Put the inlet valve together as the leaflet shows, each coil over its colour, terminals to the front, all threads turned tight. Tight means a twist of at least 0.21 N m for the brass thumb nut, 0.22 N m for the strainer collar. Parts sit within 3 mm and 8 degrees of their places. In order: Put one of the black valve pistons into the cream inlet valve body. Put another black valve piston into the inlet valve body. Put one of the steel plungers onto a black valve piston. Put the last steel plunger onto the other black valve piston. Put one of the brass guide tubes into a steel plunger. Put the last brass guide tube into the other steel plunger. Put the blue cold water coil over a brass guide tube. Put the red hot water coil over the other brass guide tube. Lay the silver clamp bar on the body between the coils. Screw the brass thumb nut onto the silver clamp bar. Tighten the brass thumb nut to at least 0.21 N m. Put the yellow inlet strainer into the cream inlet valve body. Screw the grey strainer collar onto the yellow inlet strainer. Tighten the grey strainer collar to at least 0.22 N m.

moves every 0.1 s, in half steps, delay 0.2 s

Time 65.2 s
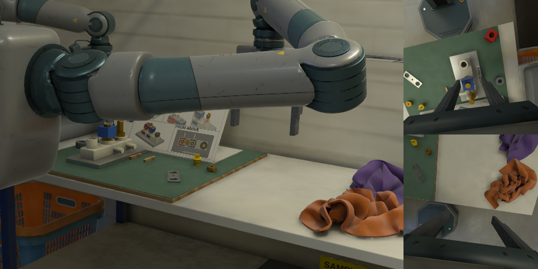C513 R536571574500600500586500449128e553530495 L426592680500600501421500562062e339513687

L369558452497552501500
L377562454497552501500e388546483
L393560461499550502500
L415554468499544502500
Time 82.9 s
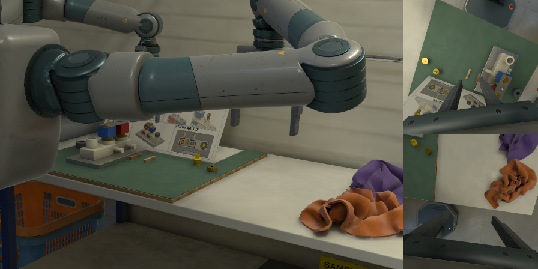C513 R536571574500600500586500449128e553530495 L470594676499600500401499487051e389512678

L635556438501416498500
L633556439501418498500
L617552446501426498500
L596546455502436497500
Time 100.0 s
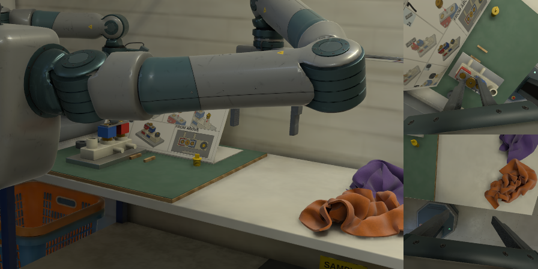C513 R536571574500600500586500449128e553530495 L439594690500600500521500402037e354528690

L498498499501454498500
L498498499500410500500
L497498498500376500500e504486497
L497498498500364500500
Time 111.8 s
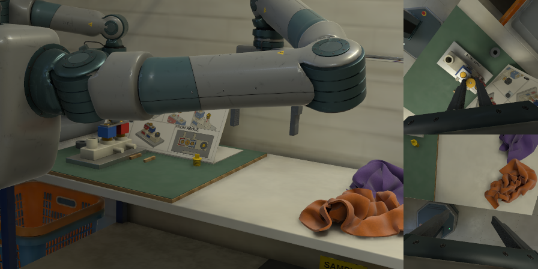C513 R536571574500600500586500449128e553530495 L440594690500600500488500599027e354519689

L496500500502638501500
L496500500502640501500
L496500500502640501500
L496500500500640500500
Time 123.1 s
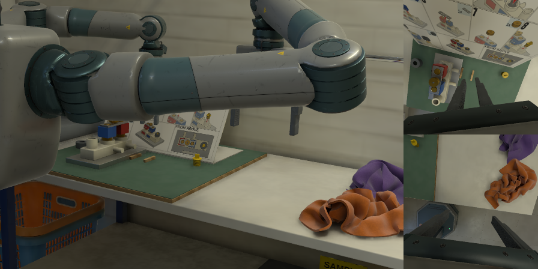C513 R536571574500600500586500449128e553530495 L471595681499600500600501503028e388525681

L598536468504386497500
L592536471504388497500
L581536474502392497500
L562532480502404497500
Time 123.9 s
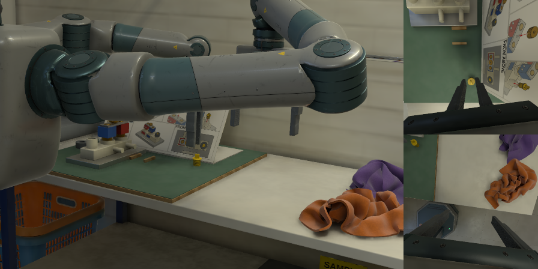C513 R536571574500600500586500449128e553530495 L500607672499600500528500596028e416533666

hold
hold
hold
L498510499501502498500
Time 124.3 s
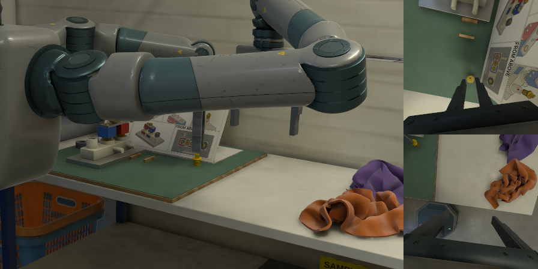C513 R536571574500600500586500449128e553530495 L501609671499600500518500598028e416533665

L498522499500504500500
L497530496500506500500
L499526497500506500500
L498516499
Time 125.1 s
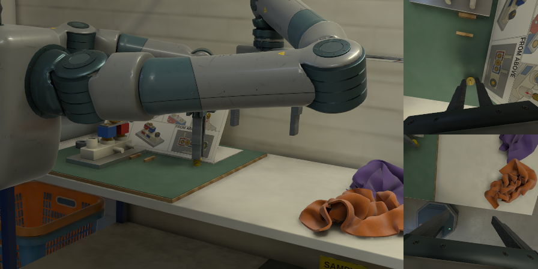C513 R536571574500600500586500449128e553530495 L501614671499600501521500598028e417536665

hold
L496498500
L494498499498500499473
hold
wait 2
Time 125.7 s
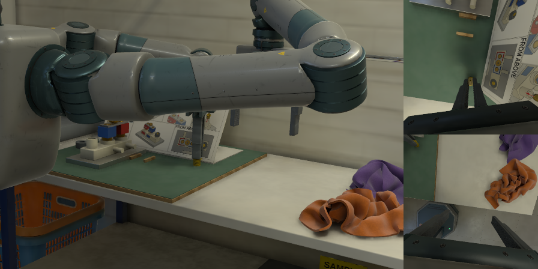C513 R536571574500600500586500449128e553530495 L501614671500600500521500598003e416536666

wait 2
L496482500
L489464499501498498500e496474503
L463442497501488498500
L429432497500474500500
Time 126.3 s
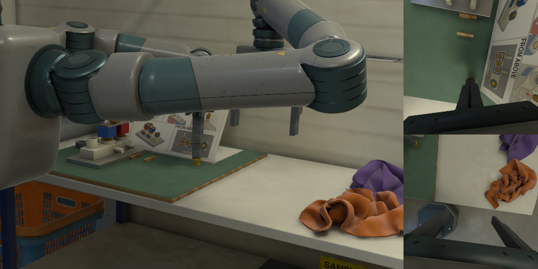C513 R536571574500600500586500449128e553530495 L500611671500600500520500598003e416535666

L390432496500456500500
L365438496497440501500
L348448493497430501500
L342458492497426501500
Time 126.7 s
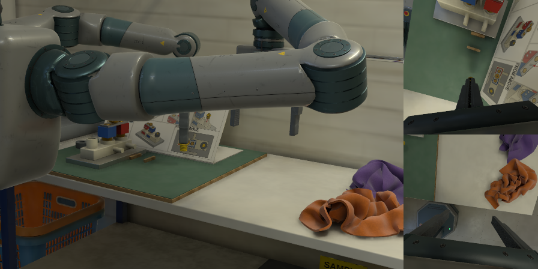C513 R536571574500600500586500449128e553530495 L485601671501600501499499600003e400524675

L339466493496424503500
L337472492496422503500e361456532
L336478493496422503500
L342484492499424502500
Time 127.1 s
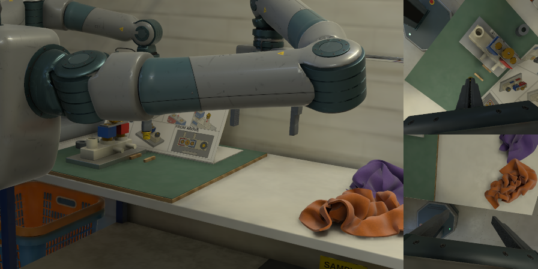C513 R536571574500600500586500449128e553530495 L455595670501600501450500587003e374515684

L357494493499428502500
L380502493499436502500
L416510494496452503500
L449514497499468502500
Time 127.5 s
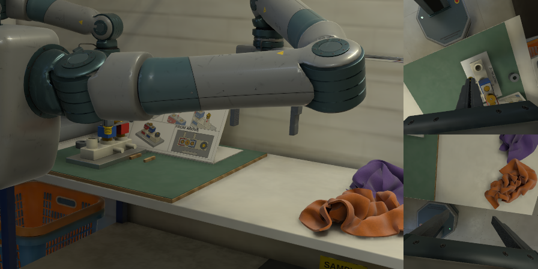C513 R536571574500600500586500449128e553530495 L433593669501600501422500562003e351510686

L475510500499484502500
hold
hold
hold
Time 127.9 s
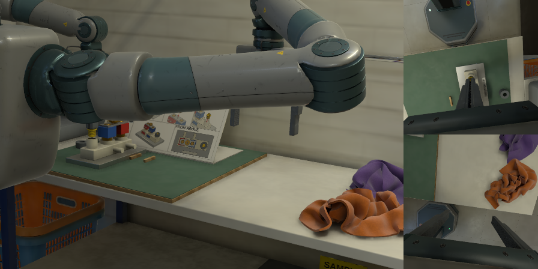C513 R536571574500600500586500449128e553530495 L427595668500600500414500551003e346511686

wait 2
L498500499
L498502499
L498506499
L498510499
L497512498
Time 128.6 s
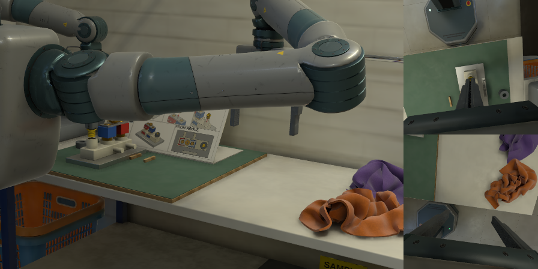C513 R536571574500600500586500449128e553530495 L427596668500600500414500551003e346511687

L497512498
L497512501
L497516498
L497514498
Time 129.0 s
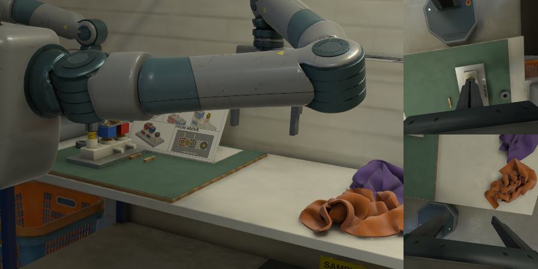C513 R536571574500600500586500449128e553530495 L427598668500600500414500551003e346512687

L497512498e504500500
L497512498e506504501
L497512498e506504501
L497510498
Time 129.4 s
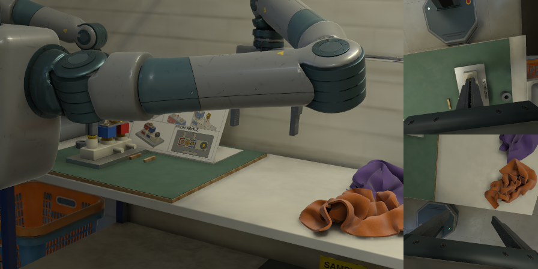C513 R536571574500600500586500449128e553530495 L427601668500600500414500551003e346513687

L497506498
hold
hold
L497500498500498500513
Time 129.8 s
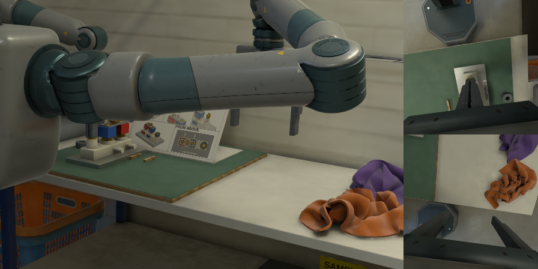C513 R536571574500600500586500449128e553530495 L427602668500600500414500551003e347514687

hold
hold
hold
hold
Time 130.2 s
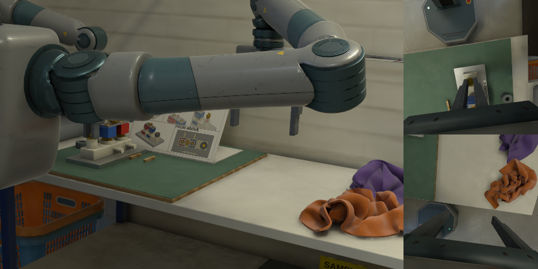C513 R536571574500600500586500449128e553530495 L427602668500600500413500550016e347514687

hold
L497484501
L497466505500496500540
L490444522500480500540
L481432547500460500535
L468442583500438500500
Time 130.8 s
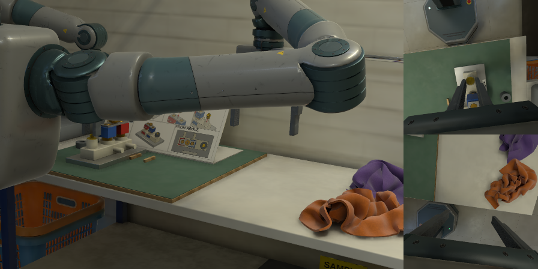C513 R536571574500600500586500449128e553530495 L426596670500600500410500544063e345511687

L457466614500424500500
L452500631500414500500
L450530635500410500500e464522503
L453560625500410500500e476532507
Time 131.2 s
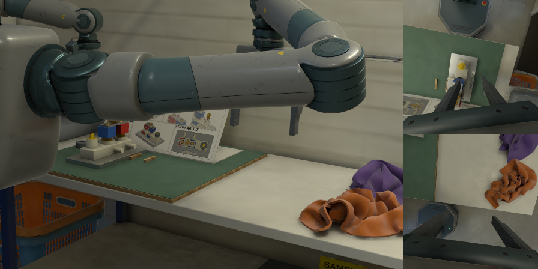C513 R536571574500600500586500449128e553530495 L421591687500600500400500507062e336510686

L458580612502410501500
L469588584502414501500
L479586555502420501500
L489568528503440499500
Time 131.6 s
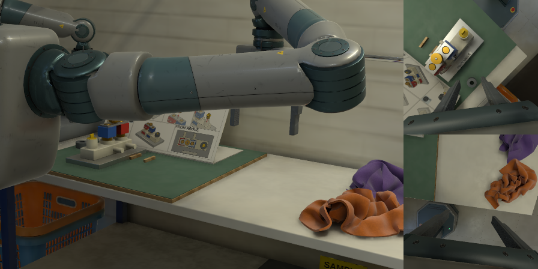C513 R536571574500600500586500449128e553530495 L414603707500600499411499455062e333516687

L494546510503460499500
L496524503503478499500
hold
hold
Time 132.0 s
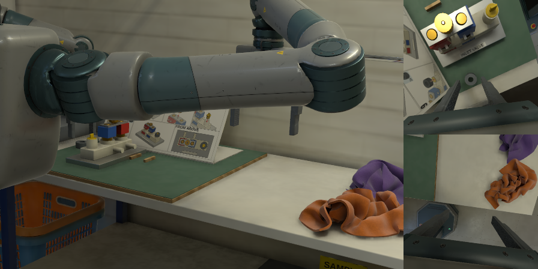C513 R536571574500600500586500449128e553530495 L412612710500600500428500430062e334521688

hold
L498512499
L498526499
L498536499
L498536499
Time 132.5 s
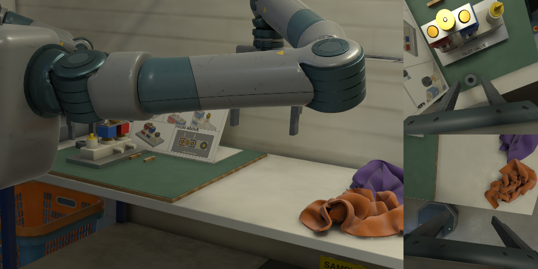C513 R536571574500600500586500449128e553530495 L412614710500600500429500429062e334522689

L498524499
hold
hold
hold
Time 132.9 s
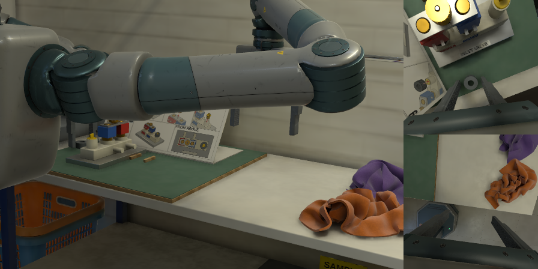C513 R536571574500600500586500449128e553530495 L412619710500600500429500429062e334524689

L498498499500500500460
L498498499500500500460
L498498499500500500460
L498498499500500500490
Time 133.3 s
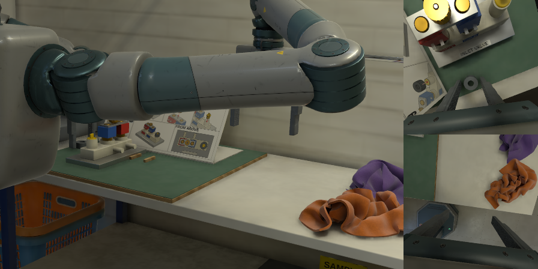C513 R536571574500600500586500449128e553530495 L412620710500600500429500429038e334524689

L498498499500500500490
L498498499500500500490
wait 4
L498484499
L498466495500502500500
L505438480500510500500e499464493
L512416458500520500500e501450489
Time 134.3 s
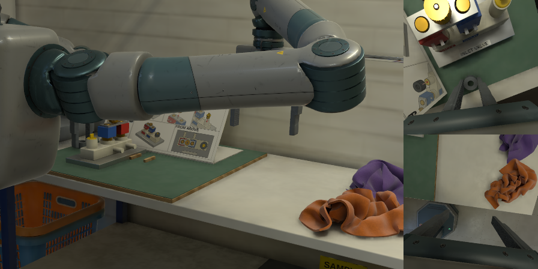C513 R536571574500600500586500449128e553530495 L412618710500600500429500430039e334523689

L523400430500532500500
L531396407500540500500
L539404389500546500500
L541416378499550502500
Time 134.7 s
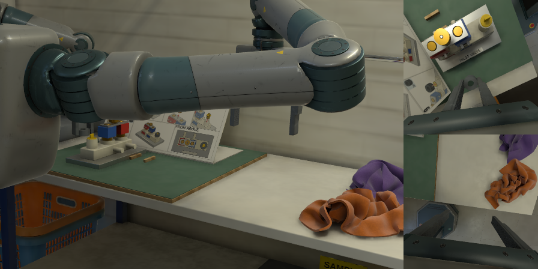C513 R536571574500600500586500449128e553530495 L416602700500600501419501442039e334514687

L542438372497550501500
L543464375497550501500
L534502395497548501500e551490499
L525532422497544501500e545508505
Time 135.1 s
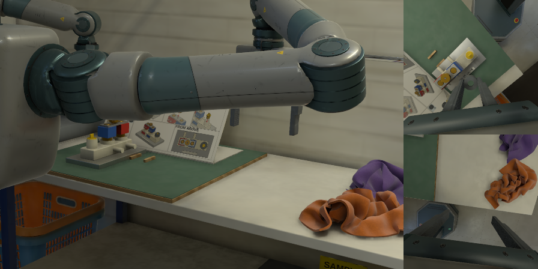C513 R536571574500600500586500449128e553530495 L423591682500600501406500465039e340506685

L513542457498534499500
L506538478498524499500
L499522493
hold
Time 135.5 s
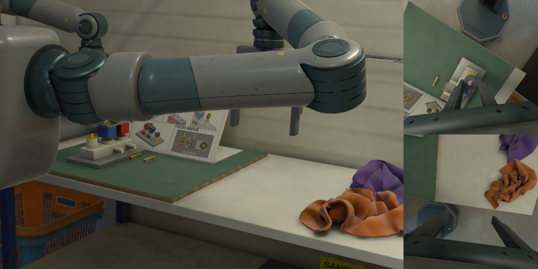C513 R536571574500600500586500449128e553530495 L427595669499600500401499489039e346508685

hold
hold
hold
hold
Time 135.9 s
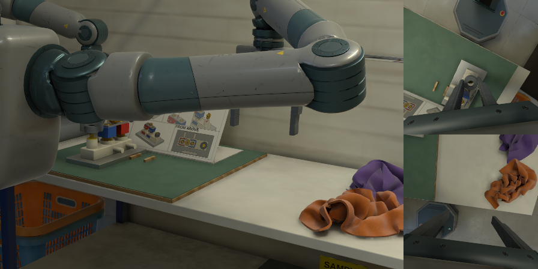C513 R536571574500600500586500449128e553530495 L427597669500600500400500493039e347509686

L497500501
L497504501
L497506501
L498508499
L498508499
L498510499
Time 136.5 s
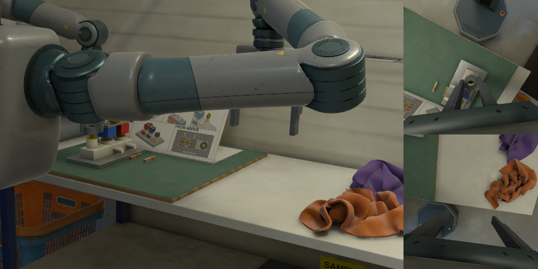C513 R536571574500600500586500449128e553530495 L427599669500600500400500493039e347509686

L498510499
L498510499501498498500
L498510499501482498500
L496510500500462500500
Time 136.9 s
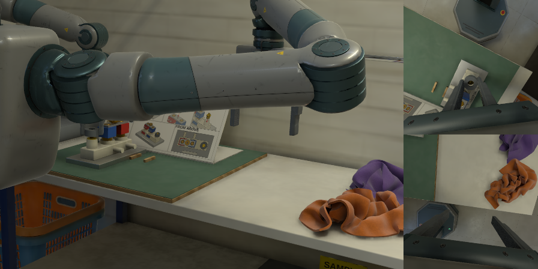C513 R536571574500600500586500449128e553530495 L427600669500600500400500492039e347510686

L496510500500448500500
L498508499500444500500
L498506499500444500500e505494498
L497506498500442500500
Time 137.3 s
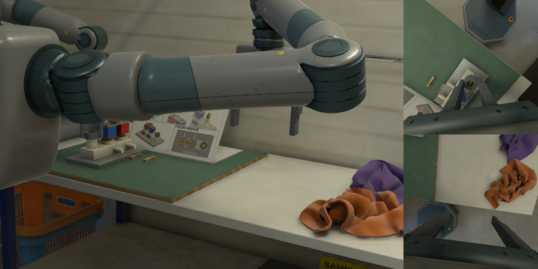C513 R536571574500600500586500449128e553530495 L427602669500600500407500463039e347510686

L496506500500442500500
L497506498500442500500
L497502498500444500500
L497502498500444500500e506490497
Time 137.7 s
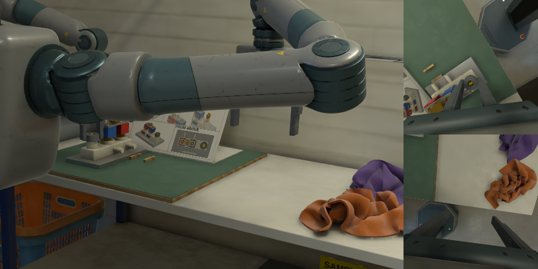C513 R536571574500600500586500449128e553530495 L427603669500600500425500434040e348509686

L496502500500458500500
hold
hold
hold
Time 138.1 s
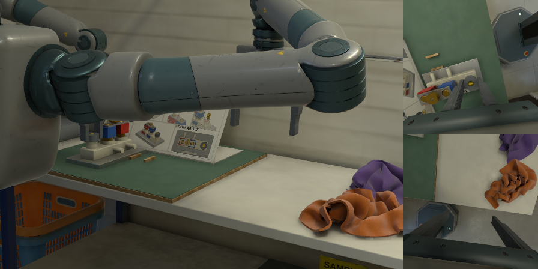C513 R536571574500600500586500449128e553530495 L427604669500600500440500420039e348508685

hold
L498500499500544500500
L497500501500592500500
L498500499500628500500e498524508
L498500499500638500500
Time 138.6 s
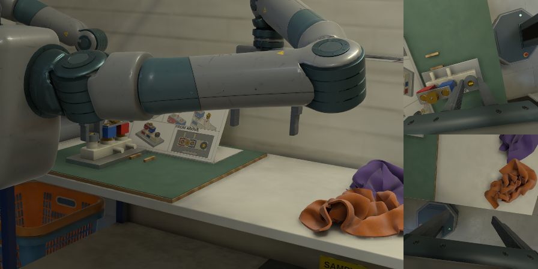C513 R536571574500600500586500449128e553530495 L427604669500600500425500434039e348509686

L498500499500640500500
L498500499500640500500e499522506
L498500499500640500500
L499502497500640500500
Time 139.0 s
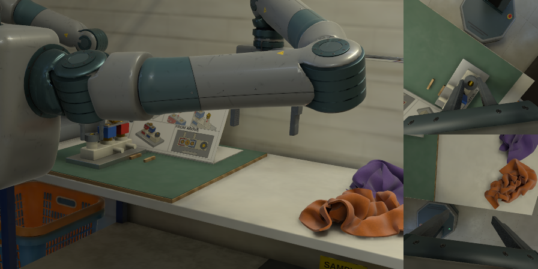C513 R536571574500600500586500449128e553530495 L427604669500600500401500512039e347513687

L499502497500638500500e502520505
L499502497500638500500
L499502497500640500500
L497502496500640500500
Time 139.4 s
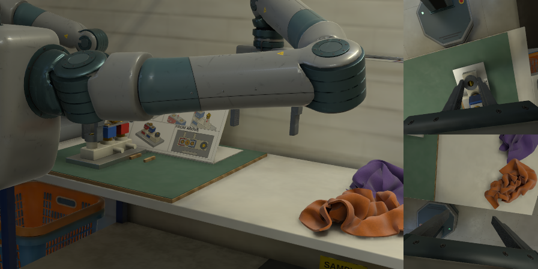C513 R536571574500600500586500449128e553530495 L428604669500600500442500581039e347516688

L497502496500640500500e500518504
L497502496500638500500
L497502498500638500500
L497502498500640500500
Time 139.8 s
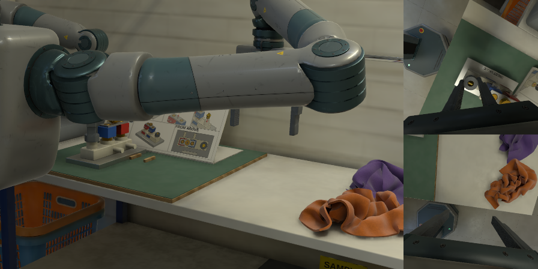C513 R536571574500600500586500449128e553530495 L428604669500600500512500599039e347519689

L497502498500640500500e498514503
L495502497500640500500
L495502497500638500500
L497502498500640500500
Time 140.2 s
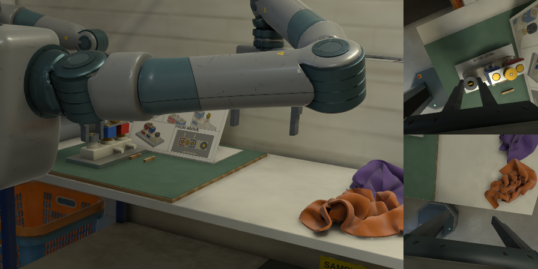C513 R536571574500600500586500449128e553530495 L427604668500600500582500557039e346522689

L496502500500640500500e498516503
L496502500500640500500
L496502500500638500500
L496502500500638500500e496512503
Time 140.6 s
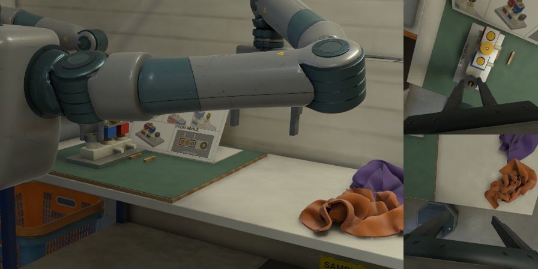C513 R536571574500600500586500449128e553530495 L427604668500600500597500477039e346525690

L496502500500640500500
L496502500500640500500
L497502501500638500500e501516503
L497502501500606500500
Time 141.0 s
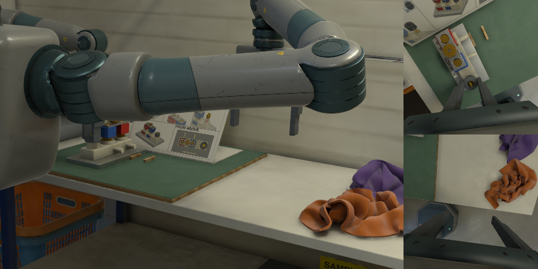C513 R536571574500600500586500449128e553530495 L427604668500600500539500408039e345527690

L497502501500560500500
hold
hold
hold
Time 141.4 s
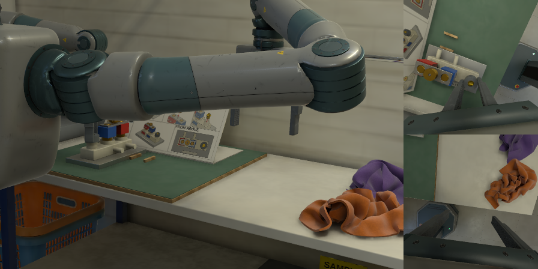C513 R536571574500600500586500449128e553530495 L427604669500600500493500400039e345528690

L498498499500500500500
hold
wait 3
L498500499500500500511
hold
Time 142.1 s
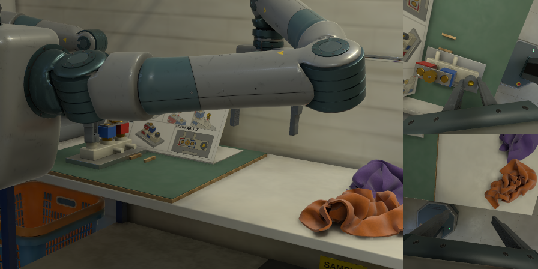C513 R536571574500600500586500449128e553530495 L427604669500600500492500400039e345528690

L497500498
L496500500
L496500500498474499500
L498498499498430499500
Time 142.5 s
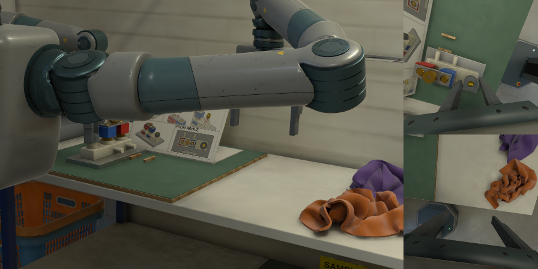C513 R536571574500600500586500449128e553530495 L427604669500600500492500400050e345528690

L501496498500388500500e503490499
L501496498500368500500
L500498500500362500500
L497500501500360500500e501488498
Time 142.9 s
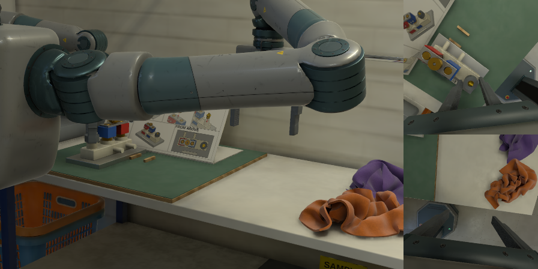C513 R536571574500600500586500449128e553530495 L427604669500600500545500411050e345527690

L497500501500360500500
L498498499500360500500
L498498499500360500500
L498498499500360500500e504486497
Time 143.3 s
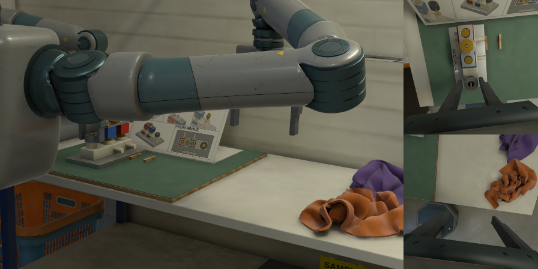C513 R536571574500600500586500449128e553530495 L427604669500600500597500474050e346525690

L498498499500360500500
L498498499500360500500
L497498498500360500500e501488498
L498498499501360498500
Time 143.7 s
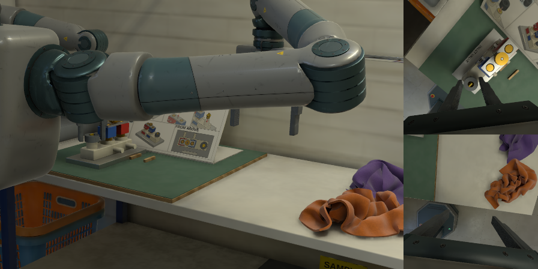C513 R536571574500600500586500449128e553530495 L427604669500600500584501555050e346523689

L498498499501360498500e502484497
L498500499500360500500
L498498499500362500500
L498498499500362500500e505480496
